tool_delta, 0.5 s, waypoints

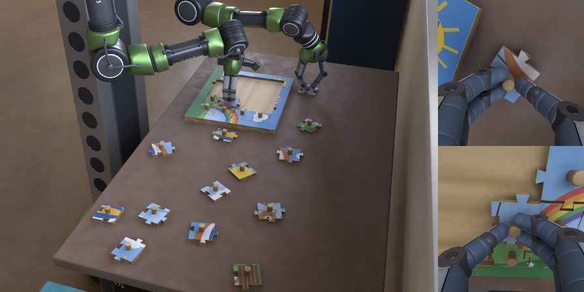R 35 806 1422, -6 100 1, -14 0 -99, 5, tips 0 -11 146, 12 11 146, -12 12 147. L 300 822 1519, 0 100 0, 99 0 12, 7, tips 0 12 146, 12 -12 147, -12 -12 147. Base. Camera 852, 0 58 82, 100 0 0

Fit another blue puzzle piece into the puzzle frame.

R500500503500500500497t500502499i500499500m500499499 L500500500500500500496t500498499i500502499m500501499 B500500500
